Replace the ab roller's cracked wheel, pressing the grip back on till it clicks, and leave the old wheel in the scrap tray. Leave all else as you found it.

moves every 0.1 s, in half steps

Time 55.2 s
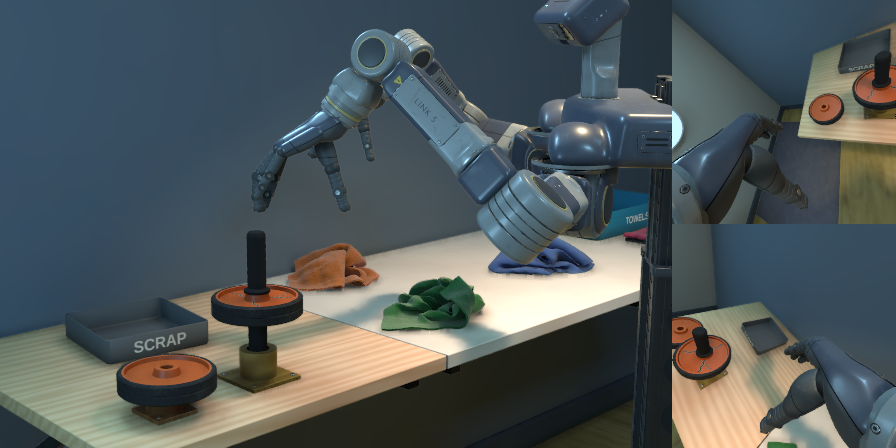C512 R503561736489597478406497534096t515488623i521606624m504606625r487607622l472604602e569554795 L488561607500600500599500484096t515512623i521394624m504394625r487393622l472396602e560557560

R503498501 L503498501
Re492512497
Re477528490
Re469536484
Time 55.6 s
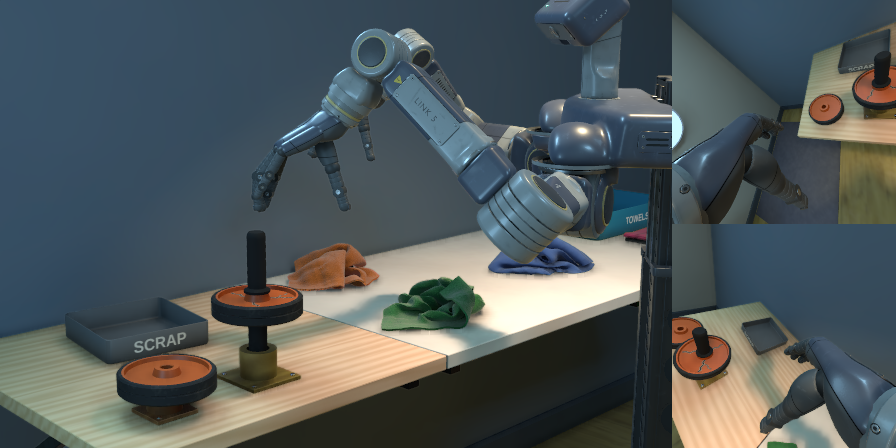C512 R503561736489597478406497534096t515488623i521606624m504606625r487607622l472604602e567557794 L488561607500600500599500484096t515512623i521394624m504394625r487393622l472396602e560557560

hold
hold
hold
B501501502
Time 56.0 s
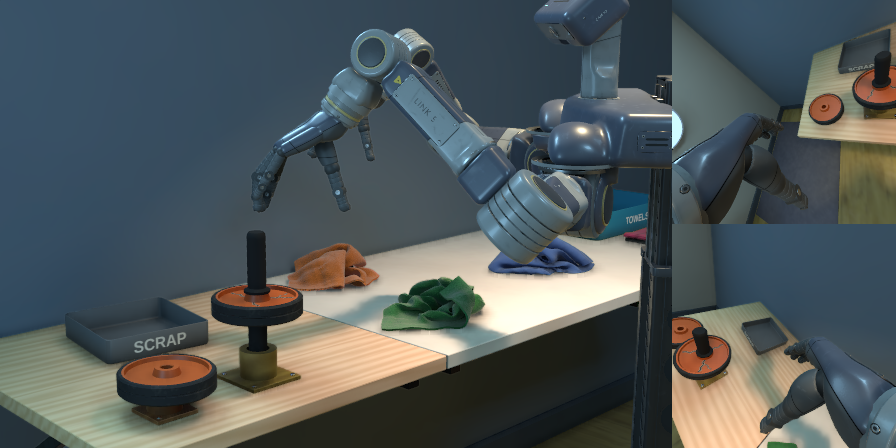C512 R503561735489597478406497534096t515488623i521606624m504606625r487607622l472604602e565559793 L488561607500600500599500484096t515512623i521394624m504394625r487393622l472396602e560557560

R503500501 B505509512
B512522528
B519536545
B523544556
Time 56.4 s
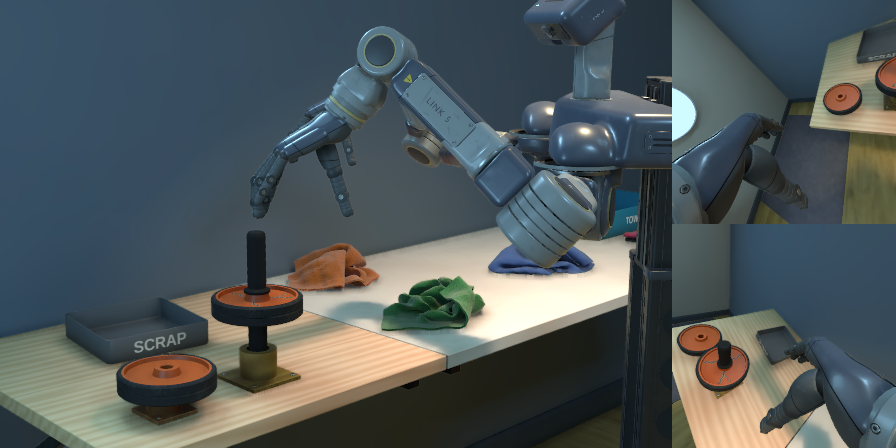C512 R490561715491597476403497524096t515488623i521606624m504606625r487607622l472604602e550559780 L489561585500600500600500494096t515512623i521394624m504394625r487393622l472396602e563557548

B524547559
B522543555
B517534544
B510521528
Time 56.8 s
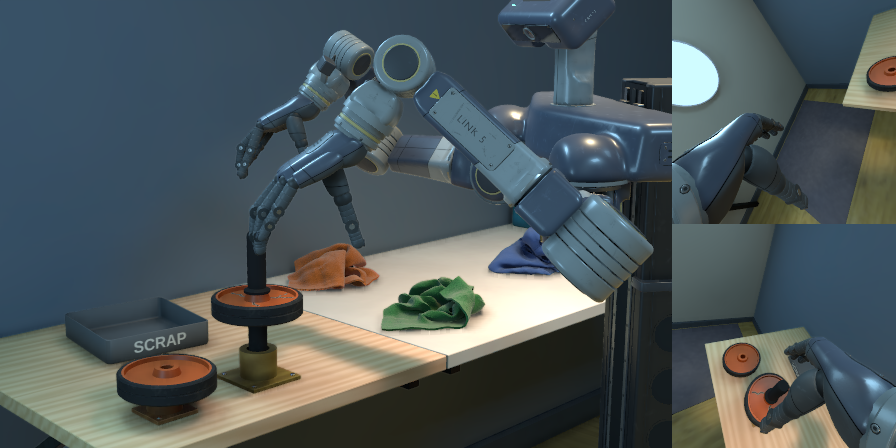C512 R475561677495597477400497510096t515488623i521606624m504606625r487607622l472604602e522559750 L492562549501600501600499508096t515512623i521394624m504394625r487393622l472396602e573557523

hold
hold
hold
hold
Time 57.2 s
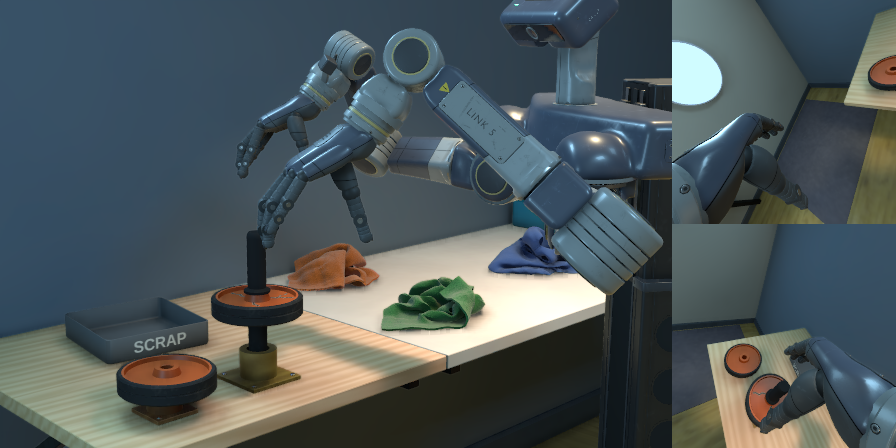C512 R475561677495597475400497508096t515488623i521606624m504606625r487607622l472604602e520560747 L494561549500600500600500510096t515512623i521394624m504394625r487393622l472396602e575557521

hold
hold
hold
hold
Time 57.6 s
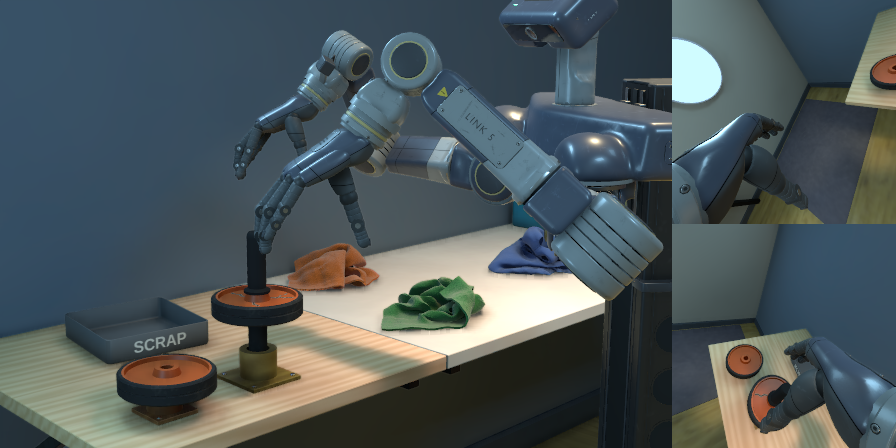C512 R474561675495597476400497508096t515488623i521606624m504606625r487607622l472604602e519559747 L494562547500600501599500510096t515512623i521394624m504394625r487393622l472396602e575557521

hold
hold
hold
Ri499500500m500490500r500497501
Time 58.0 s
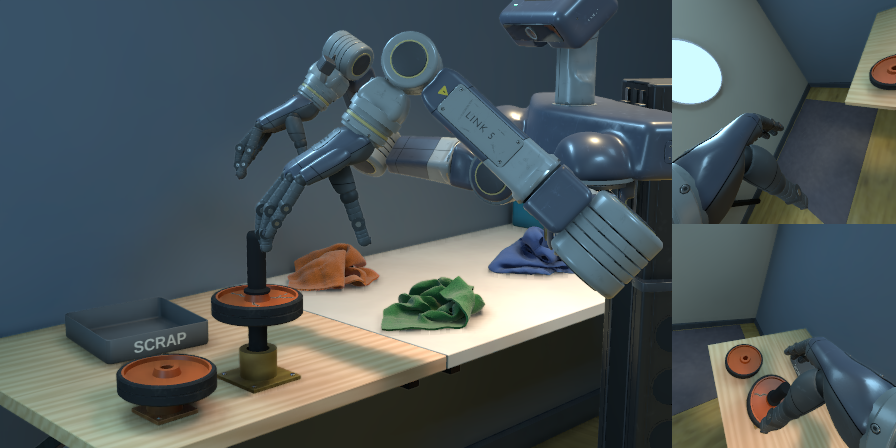C512 R474561675495597476400497508096t515488623i521606624m504606625r487607622l472604602e519559747 L494561547500600500599500510096t515512623i521394624m504394625r487393622l472396602e575557521

Ri497500500m500466493r500476499l501488505
Ri495500500m501446471r501442481l504457504
Ri495500500m502453457r502441455l507438480
Rm502475463r502465451l505452456
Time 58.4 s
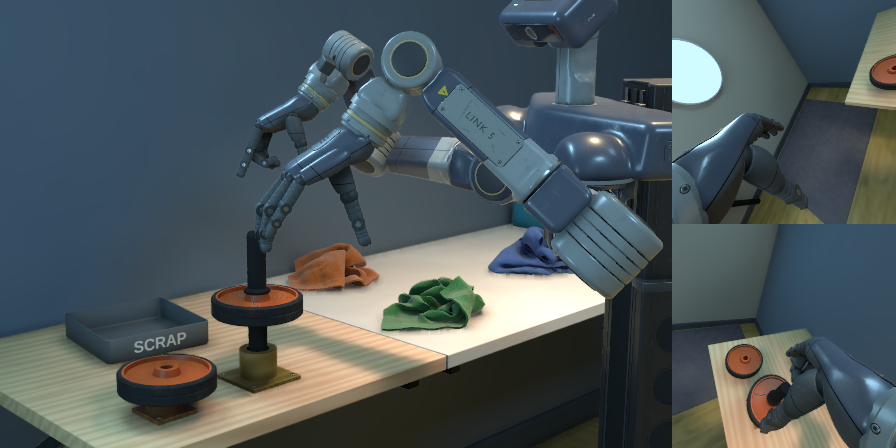C512 R474561675495597476400497508073t515488623i516605624m505547589r489542589l478546594e519559747 L494561547500600500599500510096t515512623i521394624m504394625r487393622l472396602e575557521

Rm501493481r501491469l502480458
Rm500498493l501498479
Rm500500495
Rm500500496r501500498l501500498
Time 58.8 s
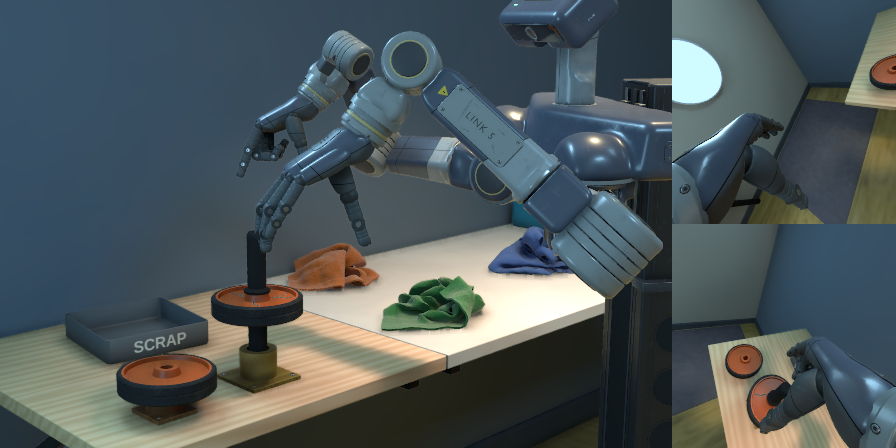C512 R474561675495597476400497508072t515488623i515605624m506544576r490540570l479538563e519559747 L494561547500600500599500510096t515512623i521394624m504394625r487393622l472396602e575557521

Rr501500498
Rr500500498 Li501500500r500511501l500502501
Rr500500498l500501499 Li502500500m501500500r500542494l502524507
Li502500500m502500500r502563467l506554496
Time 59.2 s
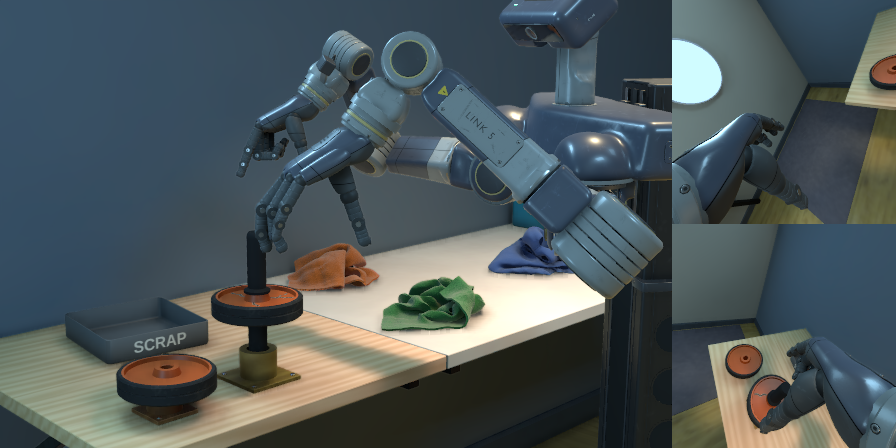C512 R474561675495597476400497508072t515488623i515605624m506544574r490540567l479538561e519559747 L494561547500600500599500510096t515512623i523395624m505394625r487425619l473412608e575557521

Rl500501499 Lr503549448l507560468
Ll504537455
Rl500500499 Ll501510466
Ll500500487
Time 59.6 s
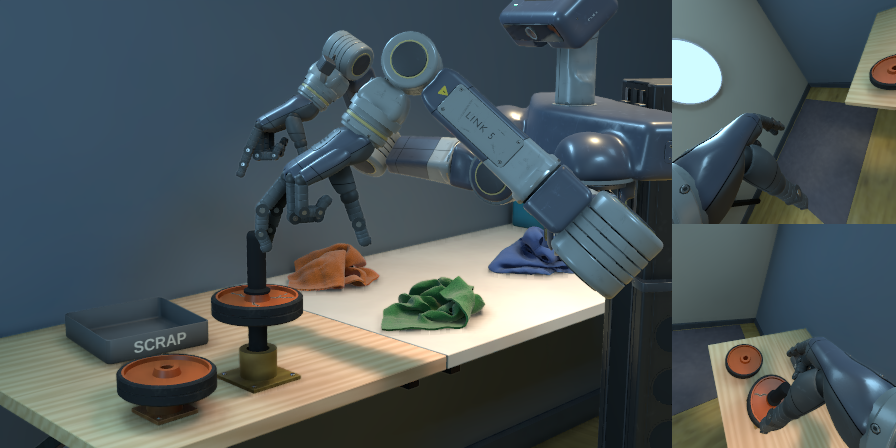C512 R474561675495597476400497508072t515488623i515605624m506544574r490540567l479539560e519559747 L494561547500600500599500510096t515512623i523394624m506394625r490460571l478462564e575557521

Lr500499495l501500495
R502500504t500504501i500491502 L502500504t500496501i500507501m500504500l501499496
R502510513496500500500t500512502i500483502e517504520 L498504517503502501500t500488501i500515501m500512500
R500524527491502500500t500511501i500484501e532514535 L491510536506504499500i501514500m500512500r500500499l500499499
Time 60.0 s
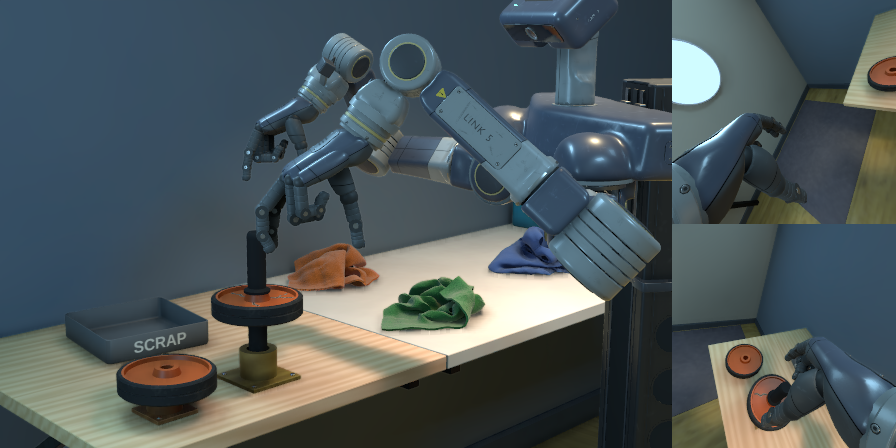C512 R474563677495596474400497508057t515496625i515592626m506544574r490540567l479539560e521560749 L493562550500600502600500509085t515504624i523406626m506402625r490459566l479461559e574558521

R496542549485502501500t500512500i500489500e545554549 L483516563510506497500t500487500i501511500m500512500e483502502
R493560569479502502500t500510500i500496500e560592552 L477524586513508498500t500488500m500512500e455512509
R491570579476504501500t500510500i500496500e574612547 L472526600515508499500t500494500i500506500m500510500e442522514
R492574581476504501500t500504500i500494500r500501499e578618530 L472528602517508498500t500494500i500505500m500505500e441520517
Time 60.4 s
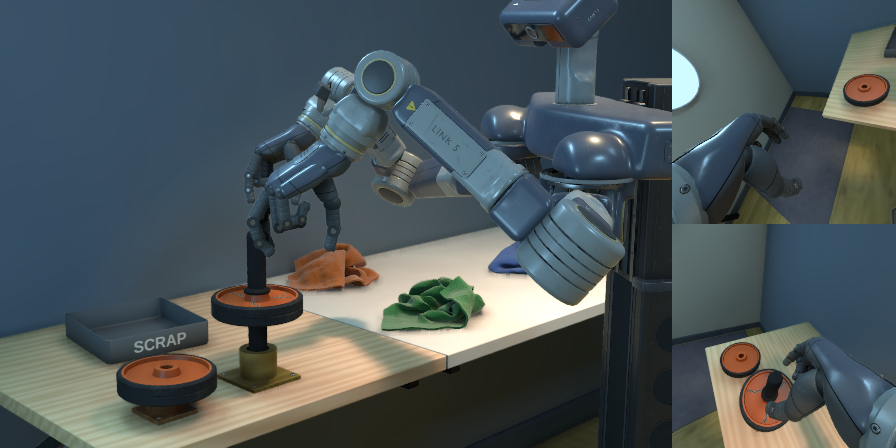C512 R472576691494591459401498511040t515508625i515584626m506544574r490540567l479539560e534577759 L487568569502599512600497503061t515492624i524416625m506416625r490459566l479461560e565560523

R493574578474504502500t501517499i502479498m500500497r500500498l500501498e576626508 L472530600519510497500t500495500i500502500e445518519
R492574572474504502500t499500500i500499500m500499500r500501500l501500500 L473528597520510499500t501481499i499508500m500508499r500500498l500500498
R490582555478504500500t499499500m500500501l500500501 L473526597518510500500t500496500i500503500m500503500r500501500l500500499
R488590533480504501500r500500501 L472526600517510498500t500504500i500499500m500499500r500500501l500500501
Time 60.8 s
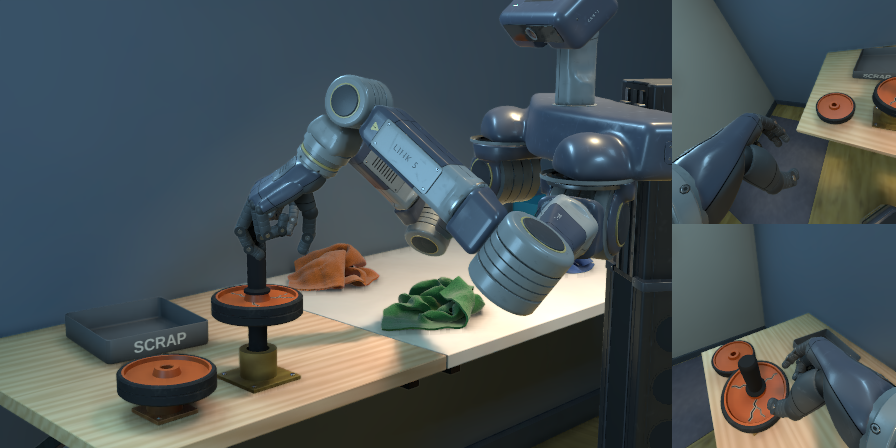C512 R470594704491582443401499514035t515512625i515580626m506543574r490541566l479539560e550603759 L481574592506597525600495495046t516482624i524421625m506421625r490460565l479461559e553564528

R487586502485504501500t500499500 L473526601519510497500l500500501
R488578472491502500500i500501500e526556462 L475524600520510499500e448516534
R491566453496502500500e512538467 L474522599518508500500
R493552447e503530471 L476520598518508500500
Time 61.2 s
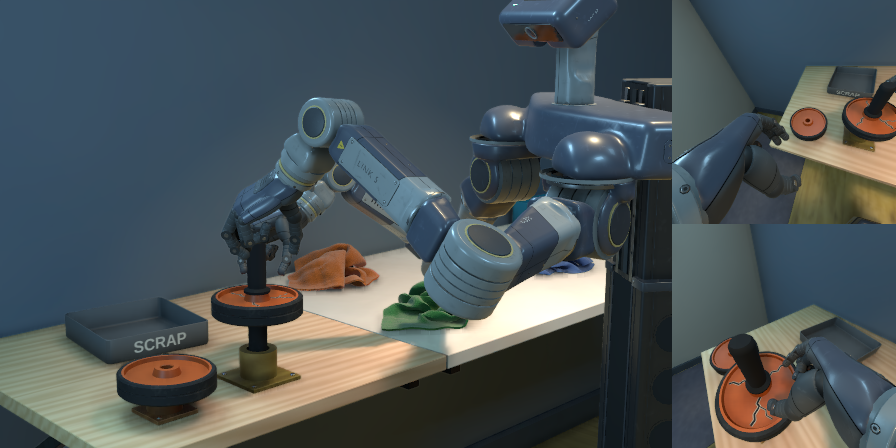C512 R467609699490578438401500516036t515511625i515582626m506544574r490540566l478539560e557616750 L475579612509593536599495488056t515489624i524418625m506417625r490460566l478461560e540568536

R496538457 L475520600520510499500
R498526474 L476518602520510499500
R501512488 L476518602520510499500
L476516602520510499500e456520559
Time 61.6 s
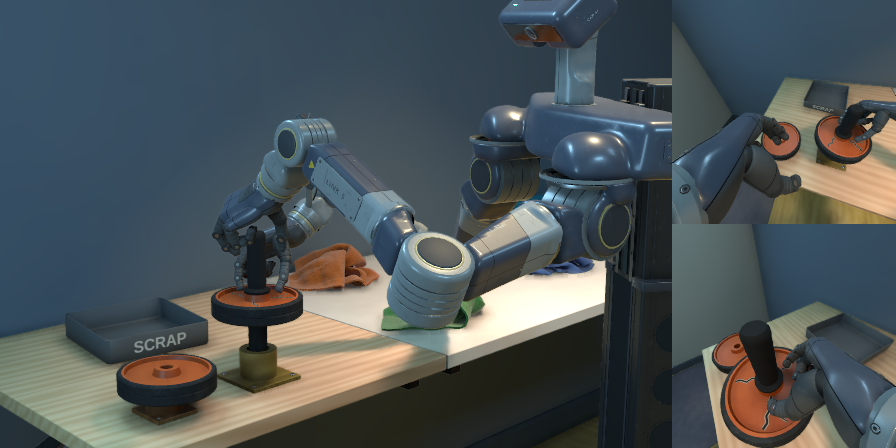C512 R466615693490578438401500516036t515511625i515582626m506544574r490540566l478539560e557620746 L469584638515585550597496478056t515489624i524418625m506417625r490460566l478461560e529574547

L477516604520510499500e460520561
L478514601521510498500e463524564
L478514601521510498500e467524567
L478514601520510499500e469524572
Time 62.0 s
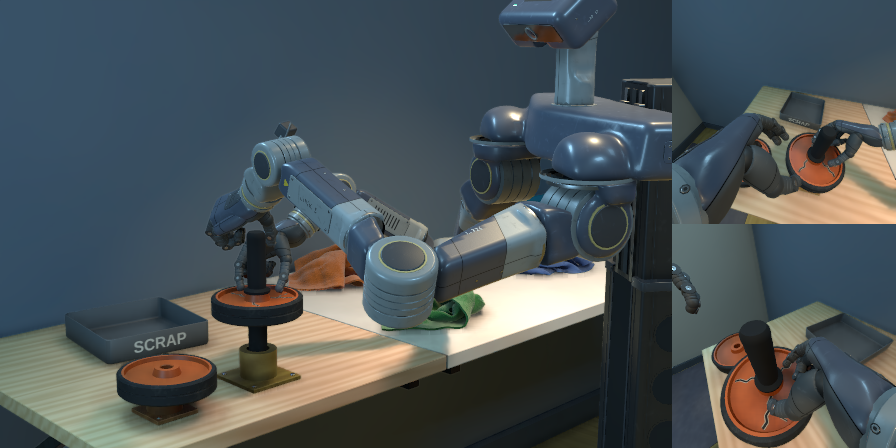C512 R466615693490578438401500516036t515511625i515582626m506544574r490540566l478539560e557620746 L464587662522577561595497470056t515489624i524418625m506417625r490460566l478461560e521579561

L483518599518510500500e476524571
L490526595517508498500e483526567
L503536580512504501500e489524553
L511544562505502502500
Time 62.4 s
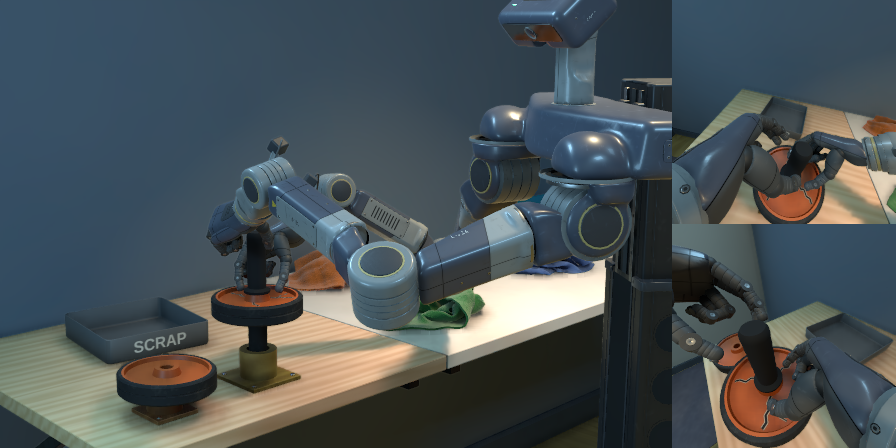C512 R466615693490578438401500516036t515511625i515582626m506544574r490540566l478539560e557620746 L463594682526570566593500464056t515489624i524418625m506417625r490460566l478461560e517584576

L513536543
L511524526
L507512510
L504502500
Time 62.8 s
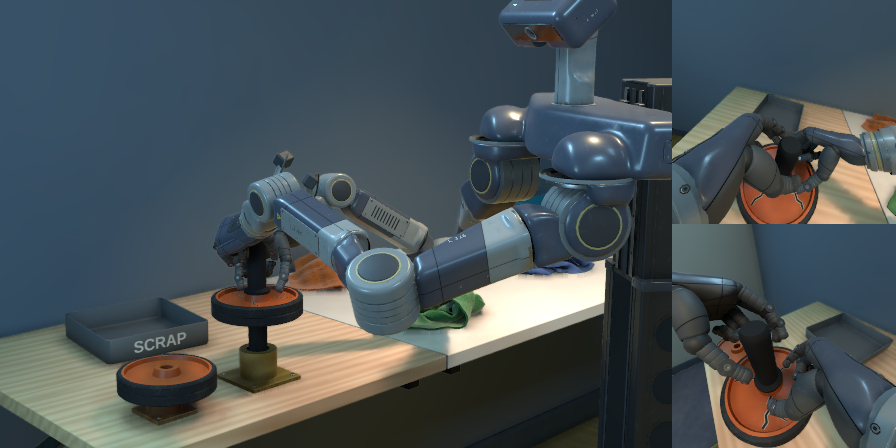C512 R466615693490578438401500516036t515511625i515582626m506544574r490540566l478539560e557620746 L464599687526570567593500464056t515489624i524418625m506417625r490460566l478461560e517587580

hold
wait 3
L503496496
R503498496 L504496495
hold
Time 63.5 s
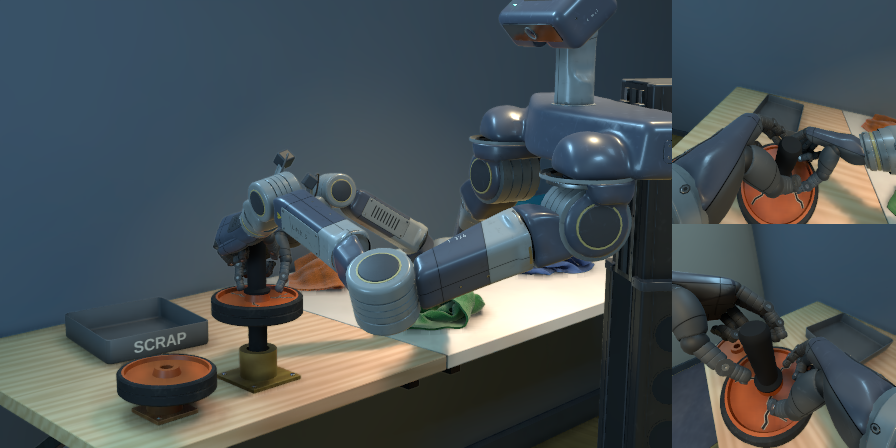C512 R466615693490578438401500516036t515511625i515582626m506544574r490540566l478539560e557620746 L464599687526570567593500464056t515489624i524418625m506417625r490460566l478461560e517587579

hold
R504498498
hold
R504502498t500497500i500503500 Lt500494500i500505500m500505500
R501508497 L500500496
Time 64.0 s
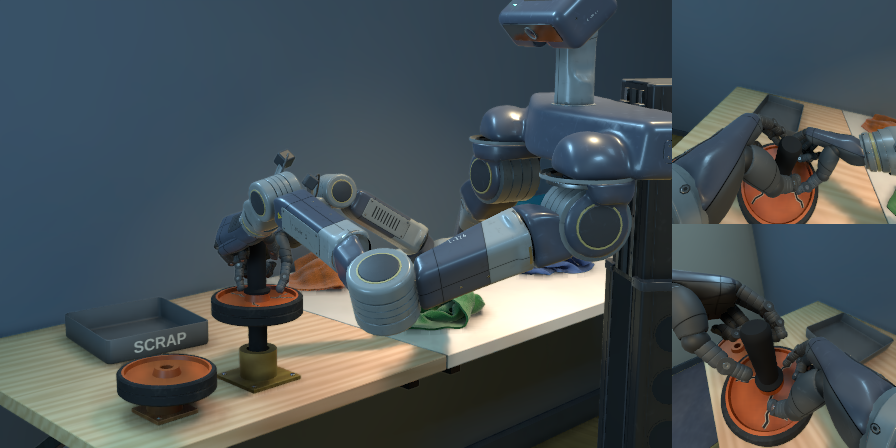C512 R466615693490578438401500516037t515511625i515583626m506544574r490540566l478539560e558620746 L464599687526570567593500464054t515488624i524419625m506419625r490460566l478461560e517587579

R500510496 Lt500494500i500505500m500505500
R502508495 Lt500496500i500505500m500505500
R503504496 Lt500496500i500505500m500505500
Lt500497500i500505500m501505500
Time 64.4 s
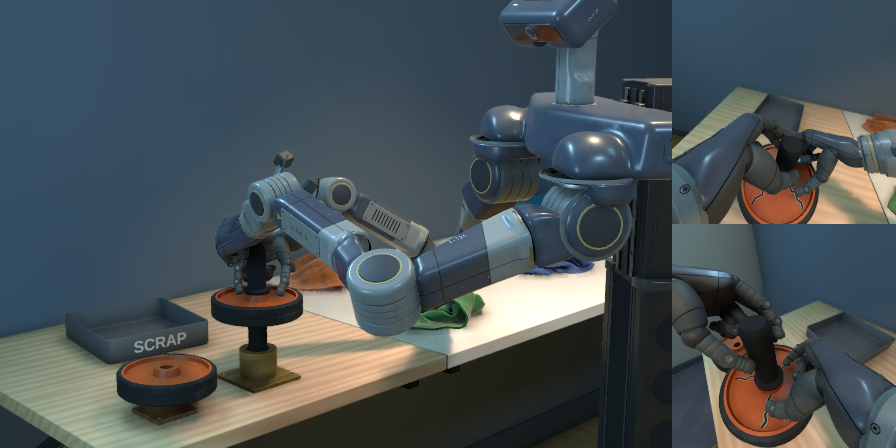C512 R466617692490578438401500516040t516509625i515585626m506544574r490540566l478539560e558621745 L464599686526570567593500464039t516480624i524427625m506426625r490460566l478461560e517587579

Lt500496500i500505500m501505500
Lt499496500i500505500m500505500
Lt499496500i500505500m500505500
Lt500501500i500505500m500505500
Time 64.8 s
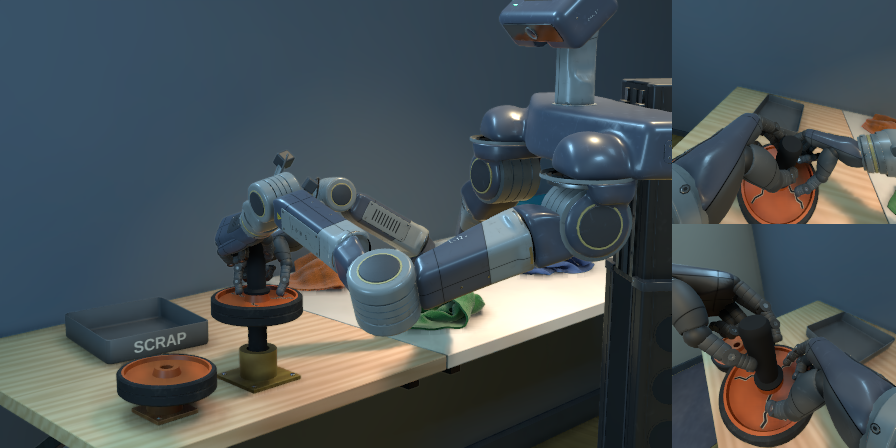C512 R466617693490577438401500516040t516509625i515585626m506544574r490540566l478539560e558621745 L464599686526570567593500464030t515478625i524433626m506432625r490460566l478461560e517587579

Rt497500499 Li500506500m500505500
Li500506500m500499500
Ri499501499 Lt500498500i500501500m500501500
Lt501481496i499507497m499508497r500500498l500500499
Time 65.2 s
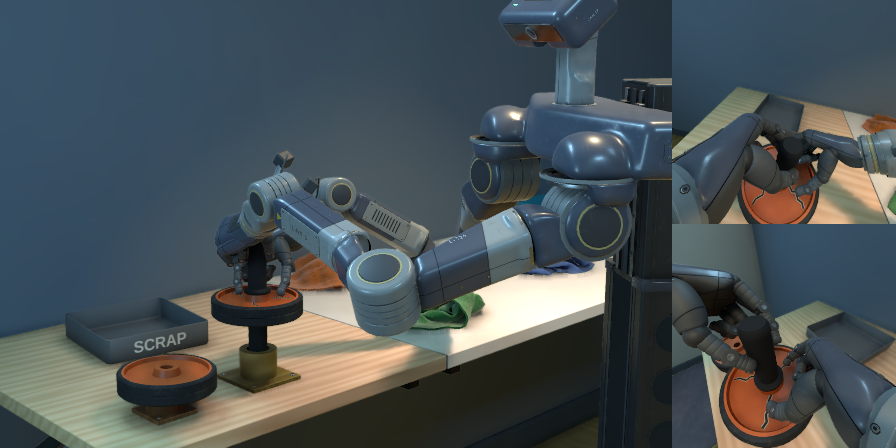C512 R466617692490577438401500516040t515509624i516585625m506544574r490540566l478539560e558621745 L464599686526570567593500464030t515480625i524437626m507433626r490460566l478461560e517587579

Rt498500500 Lt503466489i497515494m499516493r500500497l501500497
Ri499500500
Rt497500500 L503498496t503467488i497517494m499516493r500500497l501499497
R502504499t497495500i499504500 L503494496t503465487i498518493m499518492r500500497
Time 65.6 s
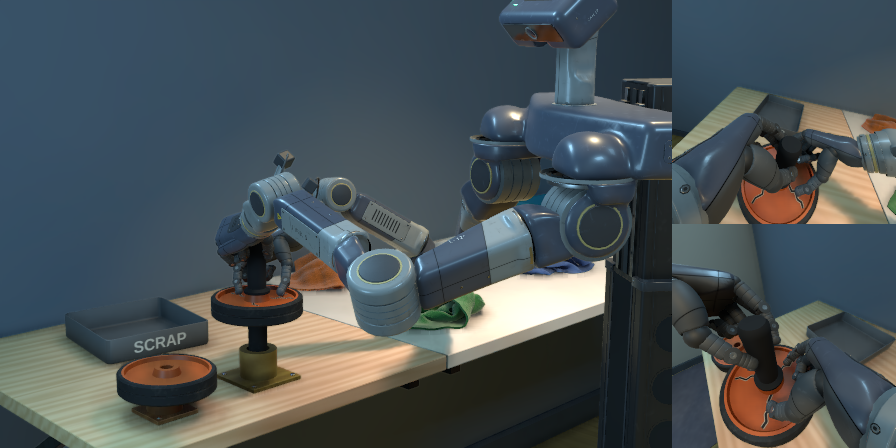C512 R466617692490577438401500516041t515509624i515585625m506544574r490540566l478539560e558621745 L464599686526570567593500464025t515476624i523437625m506435625r490460562l479460556e517587579

Ri499505500 L501488497t504461484i497520492m499520491r500500497l500500498
R504506498t497494500i499506500 L501480497t505458481i497522491m500522490r500500497l500500498
L501474497t506457481l500500498
R503506496t496495500i499504500 L503476496i496521491r500499497l500499498
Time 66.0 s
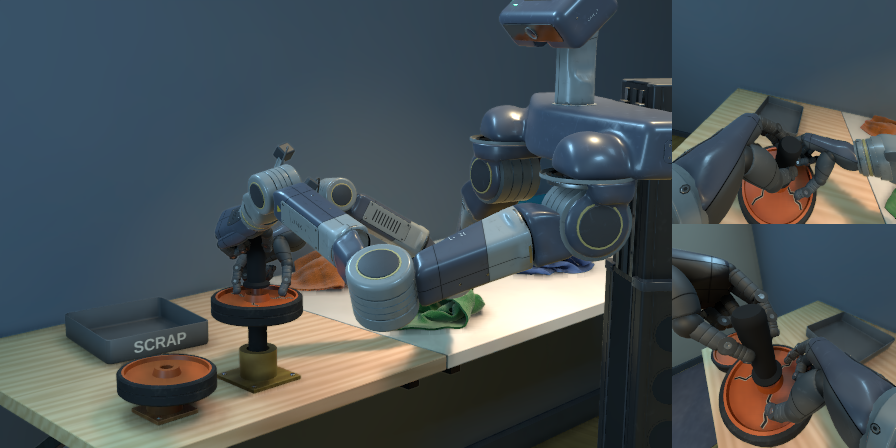C512 R466617693490577438401500516046t516505624i515589625m506544574r490540566l478539560e558621745 L464595686526570567593500464024t515476624i527439625m509435625r491460559l479460553e516586579

L501476497l500499498
L501474497
L501474497r499499498l500499499
R503504496t498504500i500495500r500500499l501500499 L503470496
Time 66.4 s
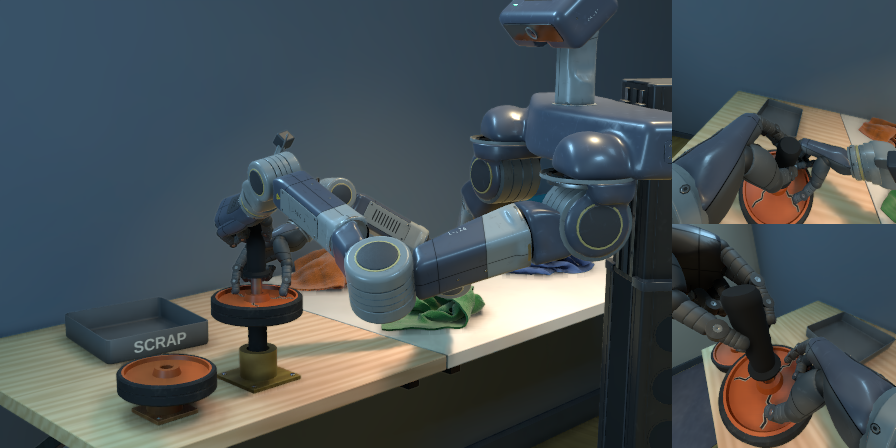C512 R466617693490577437401500516049t516503624i515591625m506544574r490540566l478539560e558621745 L464590686526570567593500464024t515476624i523438625m509435625r490458557l478459552e516583580

Rt499512500i500487500m500500497r500500497l501500498 L503466496e496480500
R503498496t500521499i501479499l501500497 L502458499e494470501
R503494496m500500497r500500497 L502446499
R503488492t499506500i500496500m500500497r500500497l501500497 L504436498
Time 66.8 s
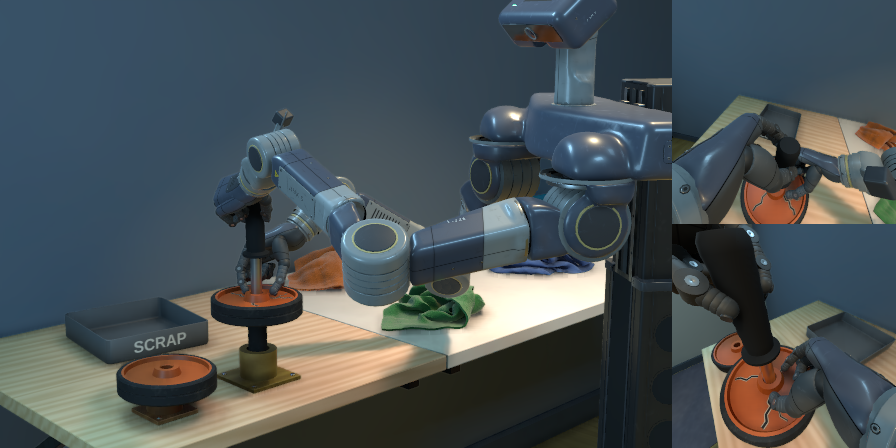C512 R466616692490578438401500516020t516522624i516571624m506544571r491540563l479539557e558621746 L464580686526570567593500464024t515476624i523438625m509435625r490458556l478458551e514577581

R502484486t499486501i499515501m500500503r500500502l500500502 L504434498
R502488481t499483501i499517501l500500502 L504444498
R500494478 L504460498
R498496483t500495499r499500502l500500502 L504476498
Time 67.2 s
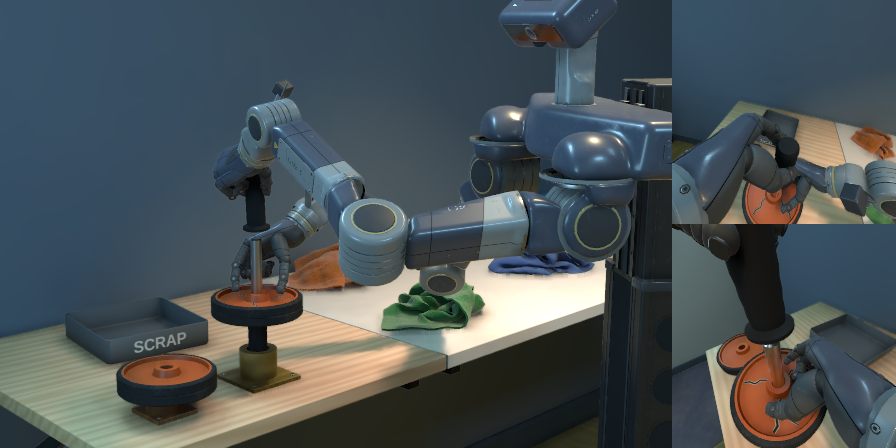C512 R465614688490578438401500516045t515506625i515588626m506544574r491540565l479539558e555620746 L464569686526570567593500464024t515476624i523438625m509435625r490458556l478458551e513571583

Lt507457480m496522489r500499499
R503498496l500500501
hold
Lm501520490r500499500
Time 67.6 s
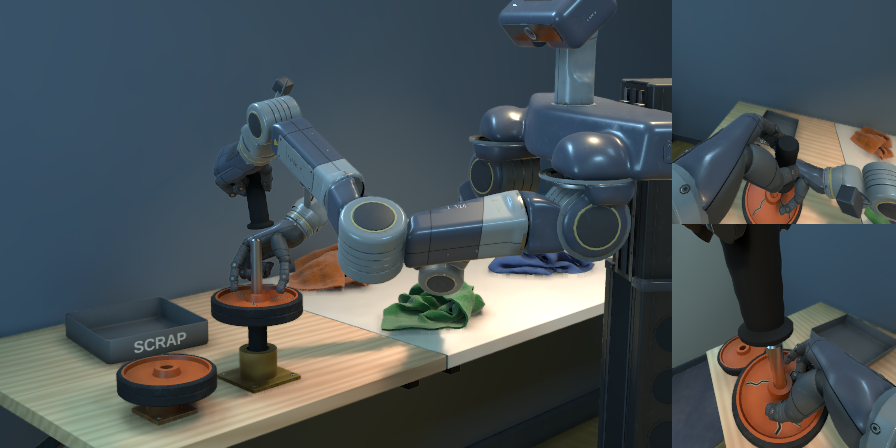C512 R465614688490578438401500516046t515505624i515588626m506544574r490540566l479539560e554620745 L464569686526570567593500464023t519476624i522438625m504437624r490457556l478458551e513570583

L503498496
Lt501457480m500519491
hold
L503500496
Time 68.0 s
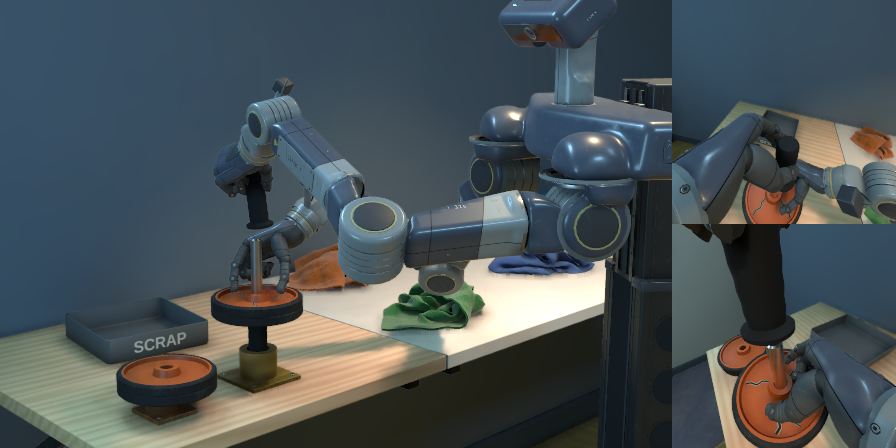C512 R465614688490578438401500516046t515505624i515588626m506544574r490540566l479539560e554620745 L464569686526570567593500464024t518476624i522438625m506436625r490457556l478458551e513570583

hold
hold
hold
R502506499t500506500i500496500 L494496485500498500500t500464485i499517493m499517492l500500499
R501512497 L485494467500494500500t498470489i500514495m499513494e502496483
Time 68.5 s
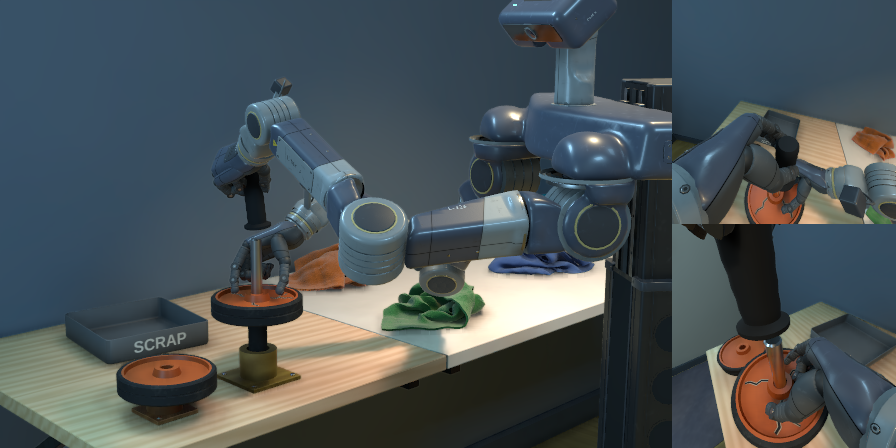C512 R465615688490578438401500516042t515508624i515586626m506544574r490540566l479539560e555620745 L463569684525570567594500465024t517476624i523438625m506436625r490457556l478458551e513570582

R501510497t500506500i500496500 L470490441502490499500t497474492i500511497m499511496e506494468
R501506497t500505500i500496500 L460488422500486500500t499477493i499509497m499511496
Ri500496500 L453486409500484500500t501480495i498508498m500511497
R502500499t500503500i500495500 L451486408500484500500t502482495i498506498m500510496
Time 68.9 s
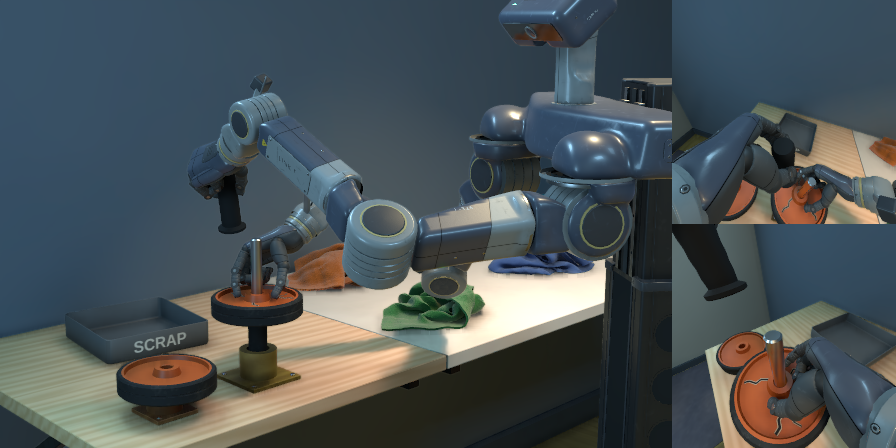C512 R465617688490578438401500516034t515514624i515582626m506544574r490540566l479539560e556621744 L453566667518570570597500476024t513475624i524439625m506434626r490457556l478458550e515569574

Rt500503500 L451486408500484500500t502483496i499505499m500511496
Rt500503500i500495500 L452486410501484502500t502485496e509490469
Rt500504500i500495500 L451486408500484500500e511486469
Ri500495500 L451486408500484500500t501486497m500510496e509488478
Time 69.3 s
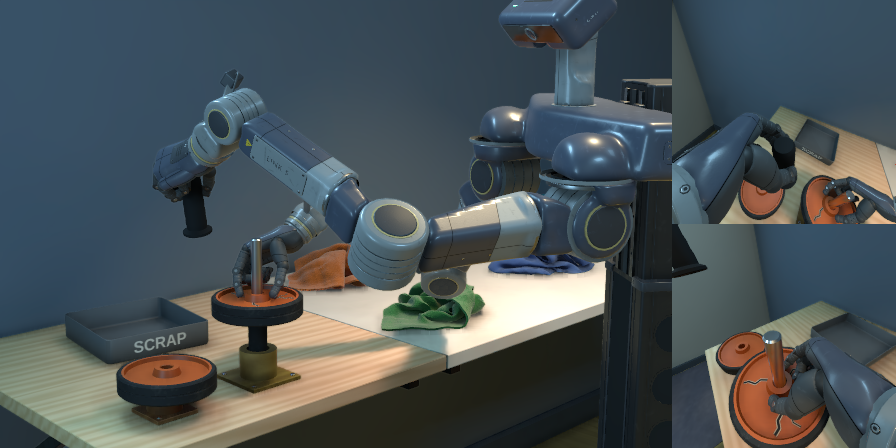C512 R465617688490578438401500516027t515517624i515576626m506544574r490540566l479539560e555621744 L441563647509569571599500488024t514475624i525438626m505434626r490457556l478458550e517568567

Rt500504500i500494499 L453486412500484500500e509490482
Ri500494499 L455488417500486500500e503486489
Rt499504500 L466490439498490501500
Rt499502500i500498500 L480494461498492501500i498505498
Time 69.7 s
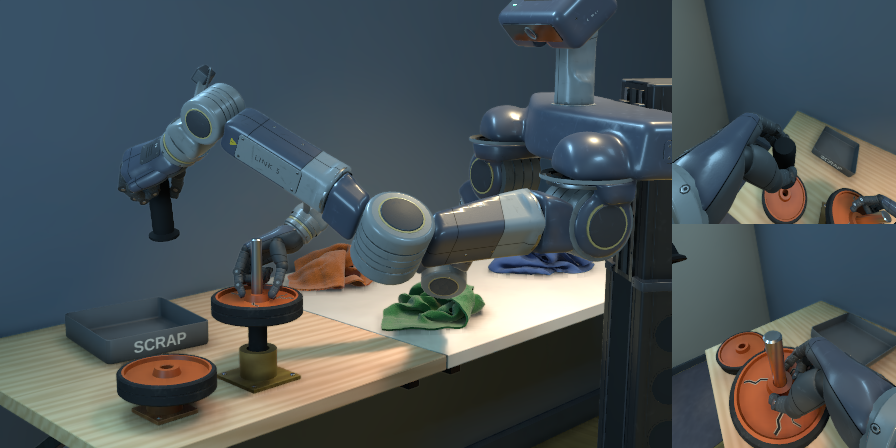C512 R465617688490578438401500516024t516519624i515573625m506544574r490540566l479539560e556621744 L431562632503570572600500497025t514476624i525439626m505434625r490457556l478458550e519565564

Rt500507499i501493499m500500498r500501498l500500498 L493496481t502486497
Rt500512498i501489498m500500497r500500497l501500497
Rt500507499i501493499m500500497
Rt499504499i500495499m500500497r500500497l501500497
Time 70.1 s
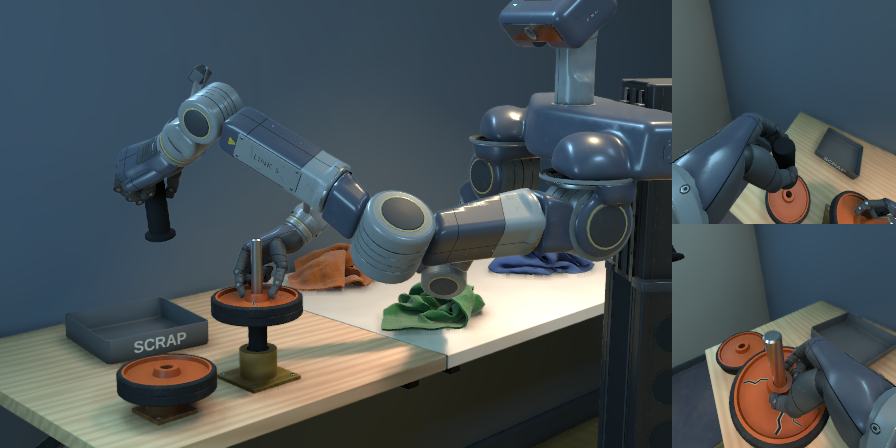C512 R465617688490578438401500516022t516520624i515572625m506544571r490540564l479539557e556621744 L431561630501570572600500498025t515476624i524439625m505435625r490457556l478458550e519564563

Rt500504499m500500497r500500497
Rm500500497r500500497l500500498
Rm500500497r500501497l500501498 L504498500
L504498503
Rm500500498
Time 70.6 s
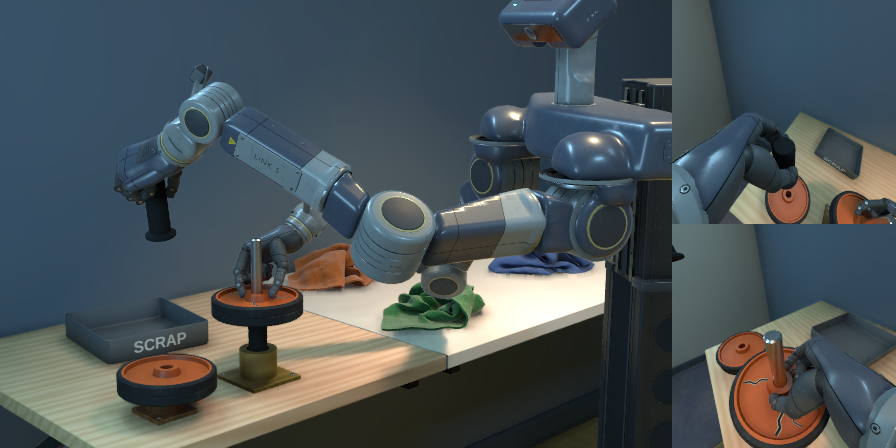C512 R465617688490578438401500516023t515519624i515572625m506544567r490541559l479540554e556621744 L431561630501570572600500498025t515476624i524439625m505435625r490457556l478458550e519564563

hold
Rr500501499l500501499
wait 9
Lt500486497
hold
R502494499
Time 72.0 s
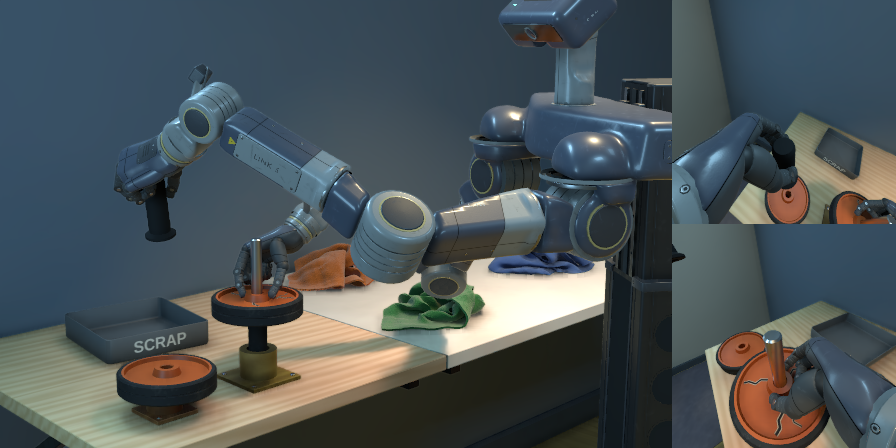C512 R465617688490578438401500516023t515519624i515572625m506544566r490541558l478541553e556621744 L431561631501570572600500498025t515476624i524439625m505435625r490457556l478458550e519564563

R502478499e487484514
R502454499t500507499i501494499e475470522
R504428498t500508499i501493499m500501499r500501499e461458525
R504410500t501509499i501492499l500500499e451446527
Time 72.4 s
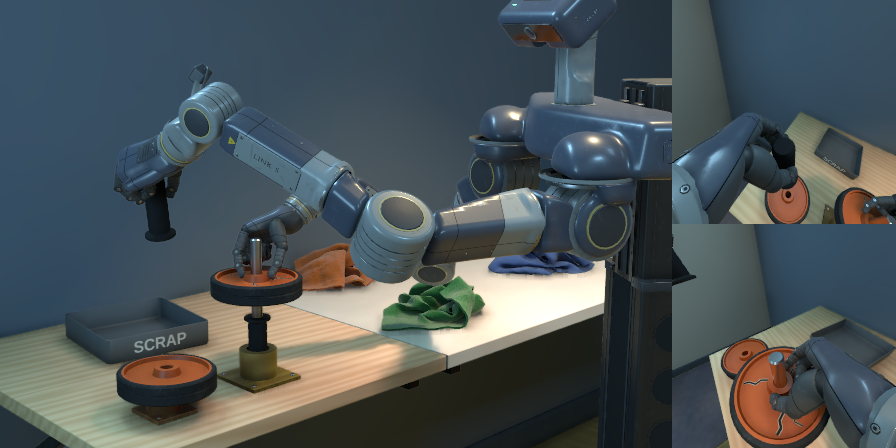C512 R465608688490578438401500516023t515520624i515572625m506544565r490542558l478541553e551615748 L431561631501570572600500498025t515476624i524439625m505435625r490457556l478458550e519564563

R502404499t501511499i501490499m500501498r500501498e448438527
R502404499t502512498i502488498e450436521
R502404499t502513498i502487497l500501499e453434518
R501408502500502500500t502514497i502486496m500500499e455434514
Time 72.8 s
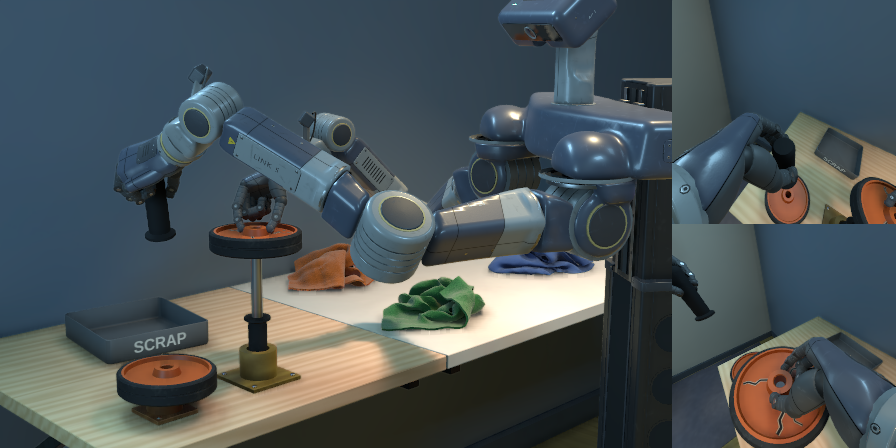C512 R465584688490578438401500516023t515521624i516571625m506545563r490543556l478542551e540601753 L431561631501570572600500498025t515476624i524439625m505435625r490457556l478458550e519564563

R495416507500510500500i501486497e461436511
R487434514498518501500e472446507
R477462521498528501500
R473488525500534500500
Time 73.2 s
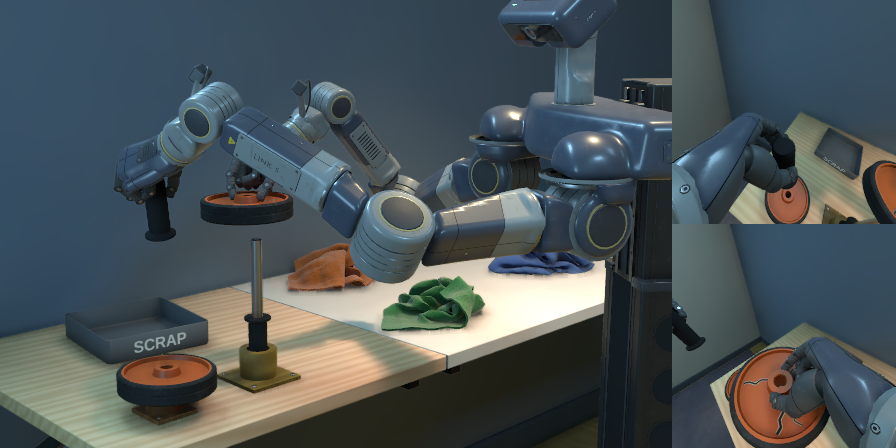C512 R460573692480577440405500533022t515521624i515572625m506545563r490543556l478542551e534589755 L431561631501570572600500498025t515476624i524439625m505435625r490457556l478458550e519564563

R473500525500536500500
R473502525501538502500
R471504526501538502500
R469506527500536500500
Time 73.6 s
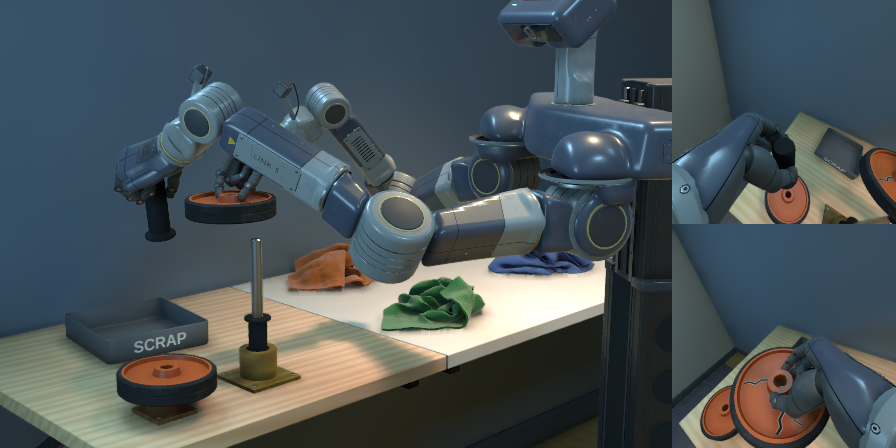C512 R452574698463577448418500558022t515521624i515572625m506545563r490543556l478542551e532587755 L431561631501570572600500498025t515476624i524439625m505435625r490457556l478458550e519564563

R467510528500536500500e486486494
R463516533502536499500
R457524538502536499500
R450536543500534500500
